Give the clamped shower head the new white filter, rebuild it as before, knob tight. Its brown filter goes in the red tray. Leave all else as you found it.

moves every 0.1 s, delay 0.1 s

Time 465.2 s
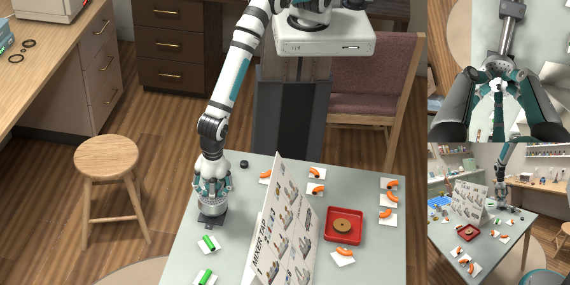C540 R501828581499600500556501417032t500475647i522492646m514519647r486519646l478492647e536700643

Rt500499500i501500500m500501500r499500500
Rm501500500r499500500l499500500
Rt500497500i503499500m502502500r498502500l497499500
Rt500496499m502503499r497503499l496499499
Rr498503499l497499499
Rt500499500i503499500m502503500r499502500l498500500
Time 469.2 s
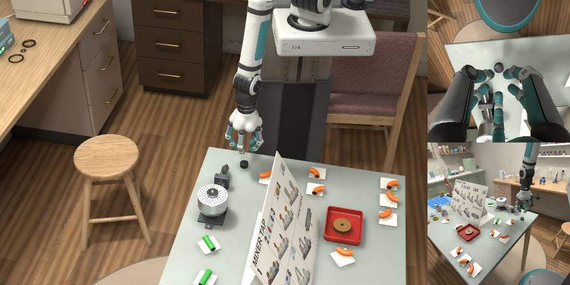C540 R527831638500600500531500405038t500473646i526492646m516521646r484522647l475492647e540673661

hold
R499508498
R499516498
R499526499501501500500
R499533499
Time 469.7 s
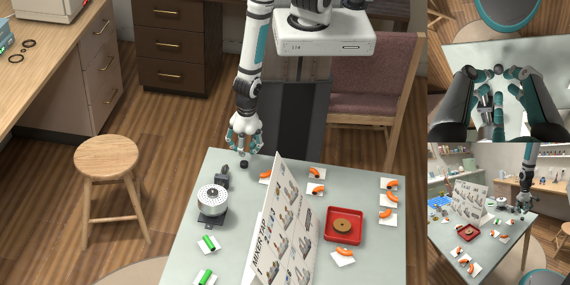C540 R527835638500600500531500405038t500473646i526492646m516521646r484522647l475492647e539675659

R499534499500501500500
R498531499t500501500i499500500m499500500r501499500l502501500
R498523499t500505500i496501500m497497500r503496500l505502500
R498516499500501500500
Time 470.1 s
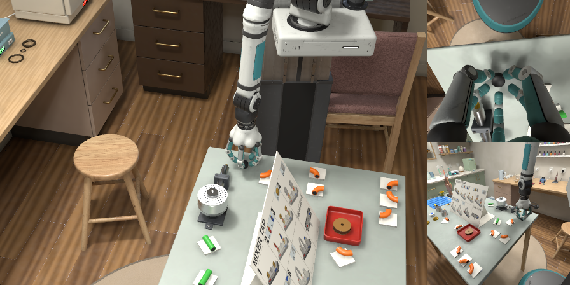C540 R528849638500600500530500405035t500474647i525492646m515521646r485521647l476492647e534688651

R498509499500500500500t500505500i496502500m498497500r503496500l505502500
R498504499t500505500i496502500m498496500r503496500l505502500
R497501499500499500500t500505500i496502500m498496500r503496500l505502500
R497501499500498500500t500505500i496501500m497496500r503496500l505502500
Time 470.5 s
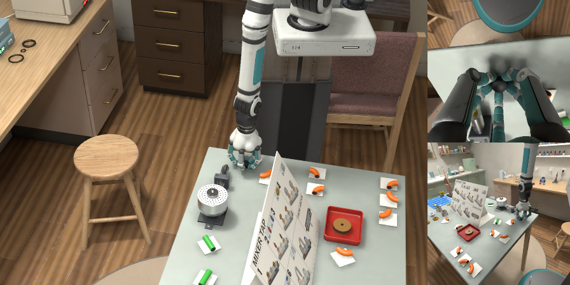C540 R528851638499600500530500405025t500480647i521494647m513517647r488516647l481494647e534690650

Rt500500499i498500500m500501500r500499500l501500500
Rt500503498i495501498m497496497r503495497l506502497
R497502497500500499500t500507496i491503495m494492495r506491494l511503494
hold
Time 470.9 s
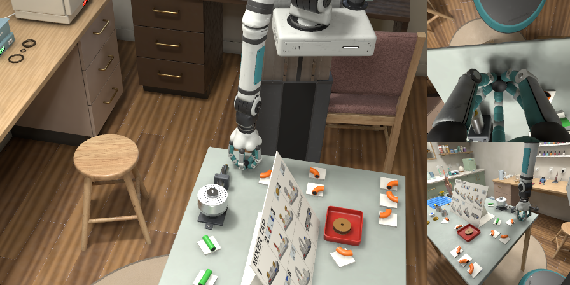C540 R528851638499600500532500405023t500481646i519494647m513517646r489515647l482494647e534690650

R497501498
hold
hold
R498494499
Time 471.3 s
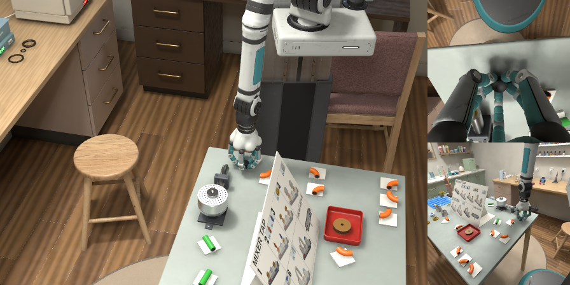C540 R528851638499600500532500405022t500482646i519494646m513516646r489515647l483494647e534690650

R498484499500499499500
R498470498500491500500
R497460497500481500500
R494457491500471500500
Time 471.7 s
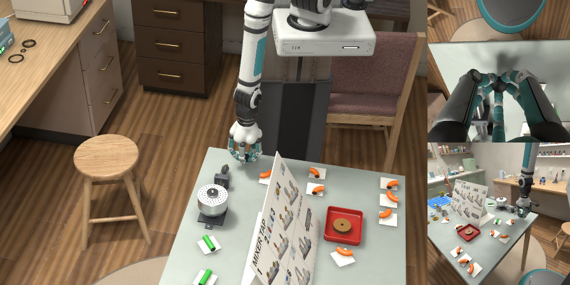C540 R528838638499600500545500410022t500482646i519494646m513516646r489515647l483494647e538679656

R489460482501465499500
R484469469501462499500
R479478457500462500500
R476487451500462500500
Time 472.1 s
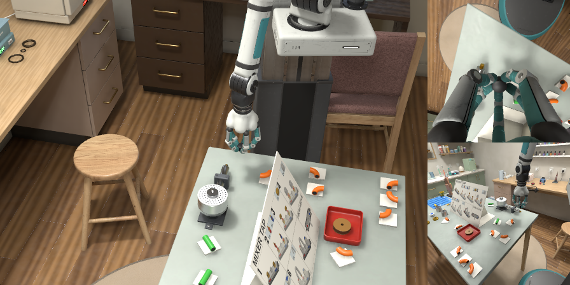C540 R522823626500600500584500446022t500482646i519494646m513516646r489515647l483494647e542672661

R475492450501462500500
R475495450500462500500i491502496r506493496l510504495
R475495449500462500500
R475495449500462500500
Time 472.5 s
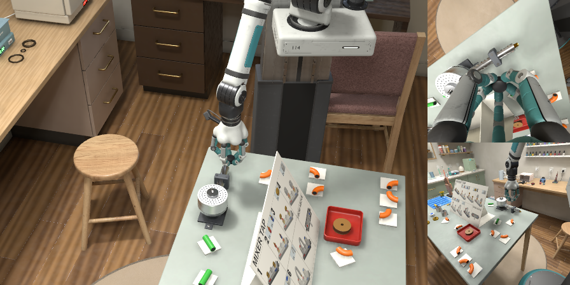C540 R512820605500600500600500501023t500482646i519494646m513516646r489515647l483495647e540679655

R475495450500462500500
R476498453499462500500
R478502457499463500500
R484508470500469500500
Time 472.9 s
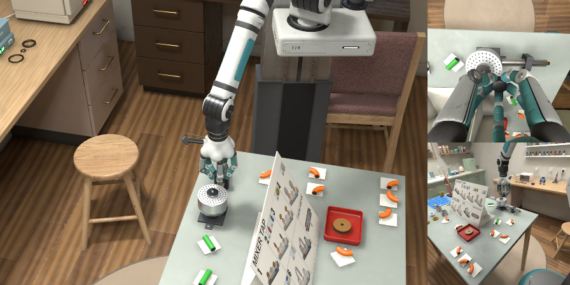C540 R504818587500600500588500548023t500482646i519494646m513516646r489515647l483495647e538687649

R491511482500476500500
R496509492499486500500
hold
hold
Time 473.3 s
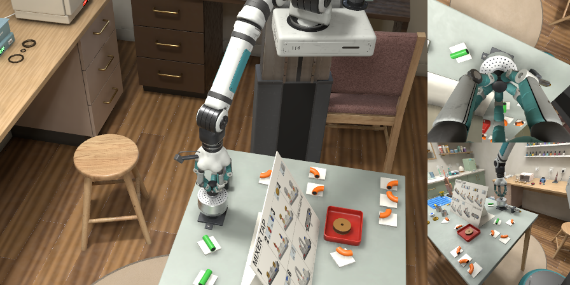C540 R501821581500600500569500572023t500482646i519494646m513516646r489515647l483495647e536695645

R498502498
hold
R498505497
R498507497
R498508497
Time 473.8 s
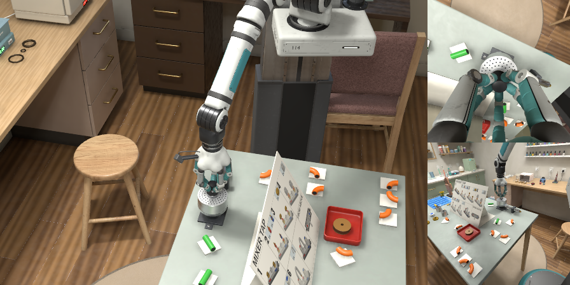C540 R501822581500600500570500572023t500482646i519494646m513516646r489515647l483495647e536696645

R498508498
R498508498t500505497m493493495r506492495
R498507498
hold
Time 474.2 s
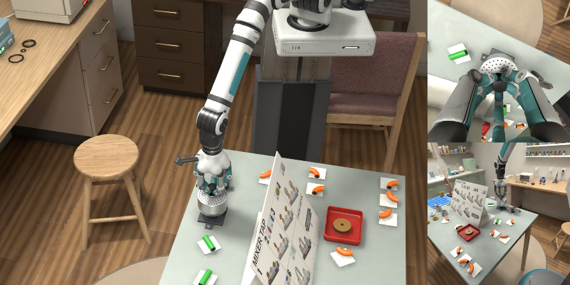C540 R501824581500600500570500572022t500482646i519494646m513516646r489515647l482495647e536697644

R498503498
hold
Rm493494496l510504494
R498503498500502500500t500507497i490503494m492493495r507491494l512504493
R498503498500514500500i489503494m492492495l513505493
R499502499501528500500r507490494
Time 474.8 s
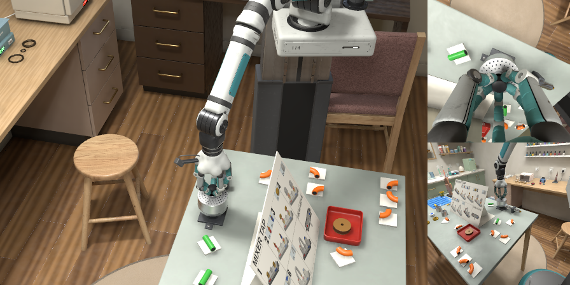C540 R501825581500600499572500569022t500482646i519494646m512516646r489515646l482495647e536697644

R499502499501540500500t500507497m491492495
R499503499500548500500
R499503499500552500500
R499503499500553500500
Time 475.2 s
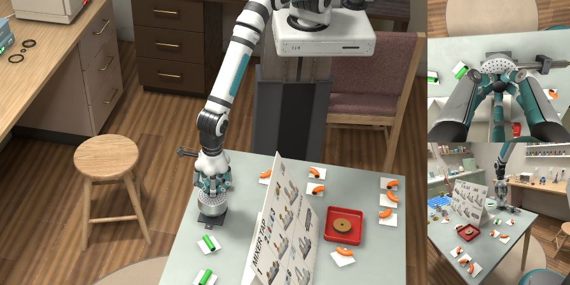C540 R501825581500600499599500514022t500482646i519494646m512516646r489515646l482494647e536697644

R499503498501553500500
R499503498501553499500
R499503498500553499500
R499503498500553500500
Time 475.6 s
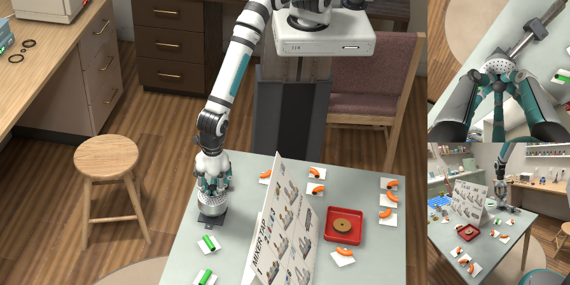C540 R500825581500600500580500440022t500482646i519494646m512516646r489515646l482494647e536697644

R499503498500553500500
R499503498500553500500
R499503498500553499500
R499503498500553499500
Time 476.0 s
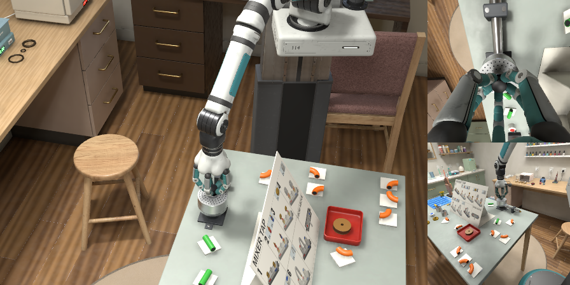C540 R501825581499600500515500401022t500482646i519494646m512516646r489515646l482494647e536697644

R499503497500553500500
R499503497500553500500
R499503497500553499500
R499503497500553499500
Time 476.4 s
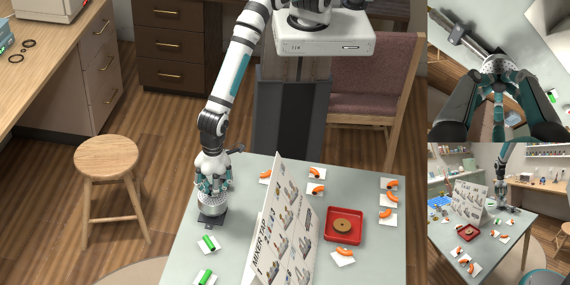C540 R501825582499600500440500420022t500482646i519494646m512516646r489515646l482494647e536697644

R499503497500553500500
R498503497500553500500
R498503497500553500500
R498503497500553500500
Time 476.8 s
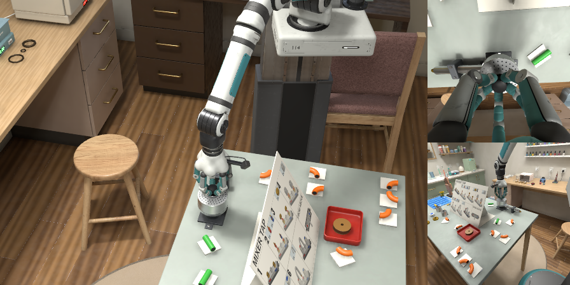C540 R501825581500600500403500476022t500482646i519494646m512516646r489515646l482495647e536698644

R498503497499553500500
R498503497499553500500
R498503497500553500500
R498503497500553500500
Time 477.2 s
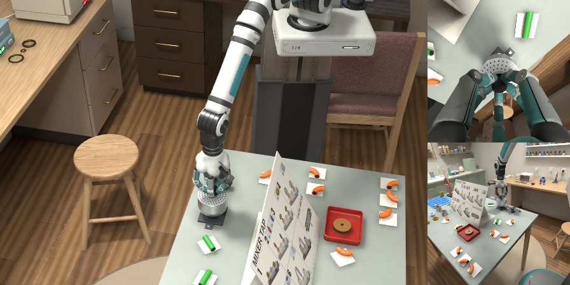C540 R501825581500600500414500551022t500482646i519494646m512516646r489515646l482495647e536697644

R498503498500553500500
R498503498500553500500
R498503498500553500500
R498503498500547500500
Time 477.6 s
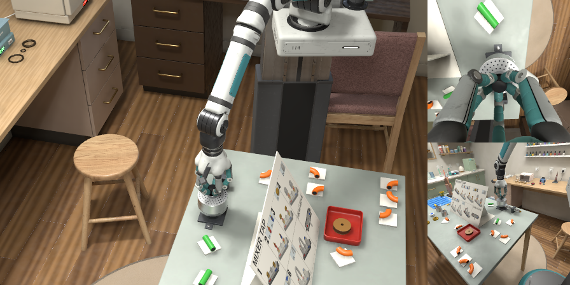C540 R501825581500600500485500599022t500482646i519494646m512516646r489515646l482495647e536698644

R498503498500539500500i490503495m491493495r507491494l512504493
R498503498500525500500t500503499i496501498m496497498r503496498l506502497
Rt500499500i501500500m501500500r500501500l500500501
Rl499500500
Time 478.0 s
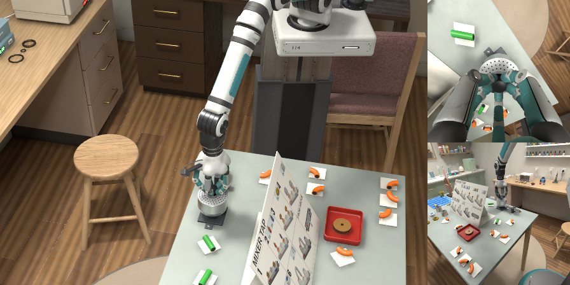C540 R501825581500600500533501594023t500482647i519494646m512516646r489515647l482494647e536697644

R498503498501497500500m500501500r499501500
R498503498501488500500t500499500i501500500m500501500l499500500
R498502498500477500500t500498500i502499500m501502500r499501500l498500500
R498501498500464500500t500495500i505498500m503504500r497504500l496499500
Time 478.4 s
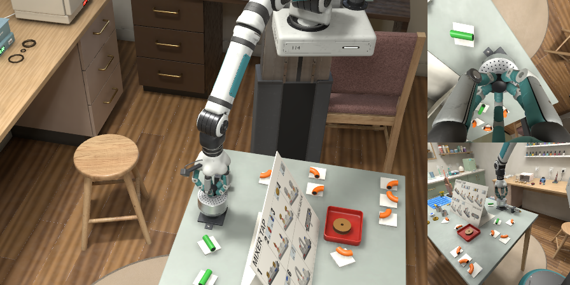C540 R501825581500600500522500598026t500480647i521494646m513517647r488516647l480494647e536698644

R498500498500454500500m502503500r498503500
R498500498500449500500i502499500m501501500
R498501498500447500500r499502500l498499500
R498501498500447500500i499500500m499500500
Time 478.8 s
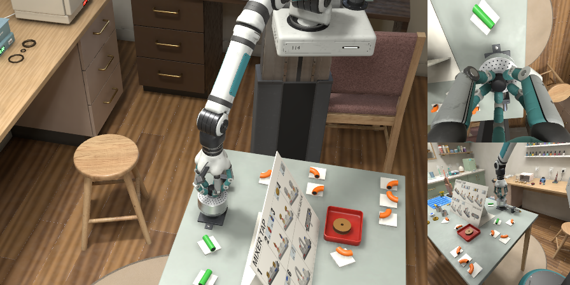C540 R501824581500600500455500589033t500475647i525492646m515520647r486519647l477493647e536697645

R499500497501447500500
R499501497501447500500
R498502498500447500500
R498502498500447499500
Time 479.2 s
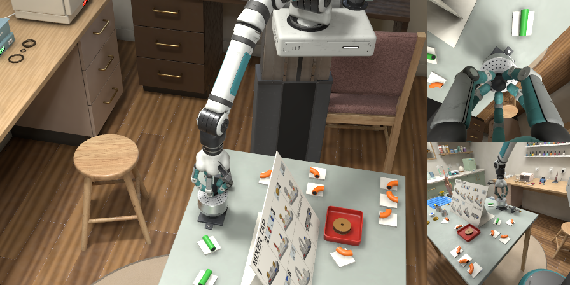C540 R501824581499600500405499531034t500475647i524492646m515520647r485521647l476492647e536697645

R498502498500447500500
R498502498500447500500
R498502498501447500500
R498502498501447500500
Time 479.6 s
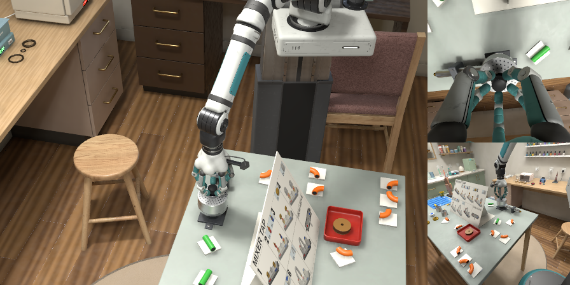C540 R501824581500600499407499464034t500475647i524492646m514520647r485521647l476492647e536697645

R499503497500447500500
R499502497500447500500
R498502498501447500500
R498502498501447500500
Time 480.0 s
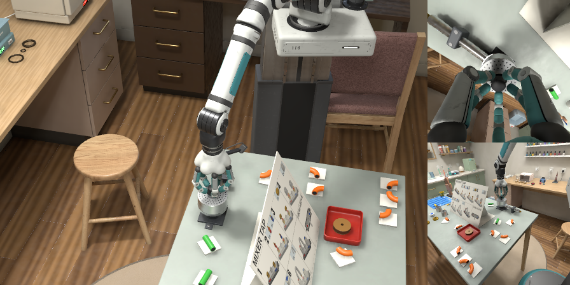C540 R501824581500600500469500405034t500475647i524492646m514520647r485521647l476492647e536697645

R498502498500447500500
R498502498500447500500
R498502498500447500500
R499503498501447500500
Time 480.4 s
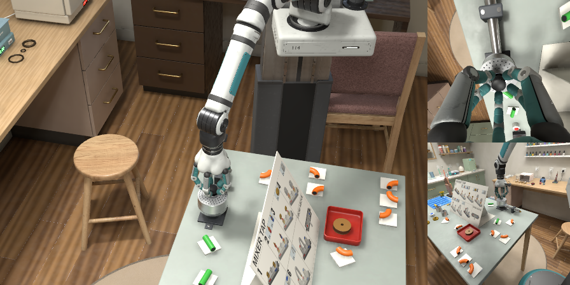C540 R501824581500600500546500411034t500475647i524492646m514520647r485521647l476492647e536697645

R499502498501448500500t500501500r501499500l502501500
R498502497500454500500t500504500i497501501m498497500r503496500l505502500
R498502497500462500500t500505500i496501501m497496500l506502500
R498502498500476500500t500505500i496501500m497496500r503495500l506502499
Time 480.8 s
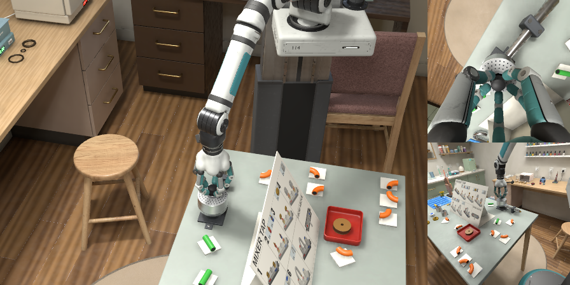C540 R501824581500600500590500457032t500476647i523492646m514520647r486520647l477493647e536697645

R498502498500489500500t500505500i494502500m497496500r503495500l507502499
Rt500500499i494502500r504495500l502501499
Rt500502499i498501499m499498499r502498499l503501499
R499503498t500505497i494502496m496494496r505494496l508503496
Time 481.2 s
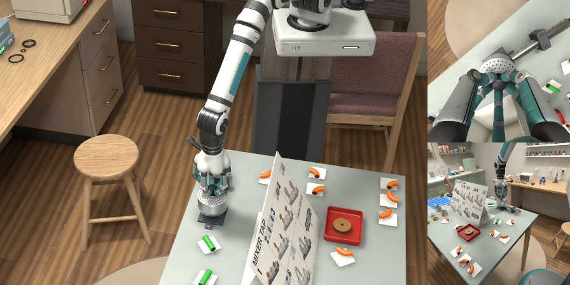C540 R501824581500600500598500478025t500480647i519494648m512517648r488516648l481494648e536697645

Rt500508497i491503494m494492495r507491494l512504494
Rm495492495r506492494l511504494
hold
R499502498500504500500i492502496
R499502498500516500500m495493496
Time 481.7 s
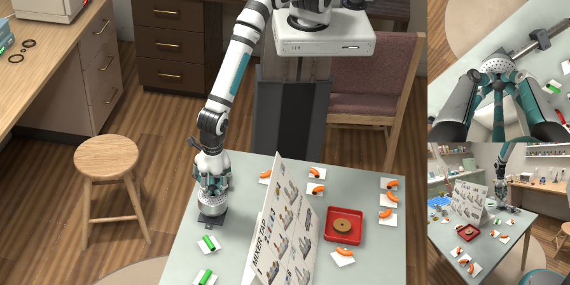C540 R501824581499600500597500477023t500480647i519494647m511516646r488516647l482494647e536697645

R499502498501529499500
R499502498501541499500
R499502498500550500500t500508496i491504495m494493496r505491495l512503494
R499502498500553500500t500509496i490504495m493492495r506490495l513503494
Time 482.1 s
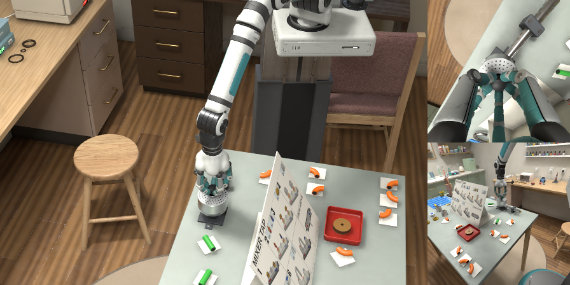C540 R501824581500600500582500442023t500480647i518493647m512515646r489516647l481494647e536697644

R499502498500553500500t500510495i489505493m492491494r506489493l514503492
R499502498500554500500i489505494r507488493l515503492
R499502498500554500500
R499502498500554499500
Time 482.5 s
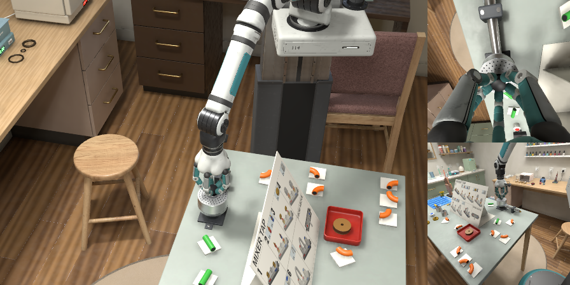C540 R501824581499600500507500400023t500481647i518494646m511516646r488516647l481494647e536697644

R499502497500553499500
R499502498500553500500
R499502498500554500500
R499502498500554500500
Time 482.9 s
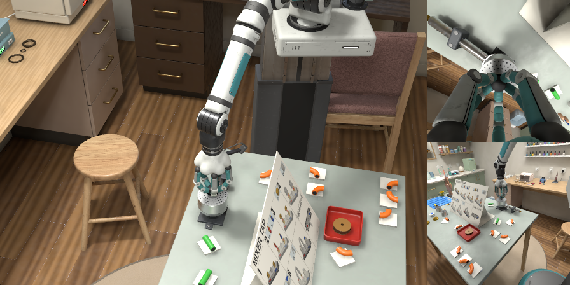C540 R501824581500600500442500419023t500481646i518494646m511516646r488516647l482494647e536697644

R498502498500553500500
R498502498500553500500
R498502498499554500500
R499502498499554500500
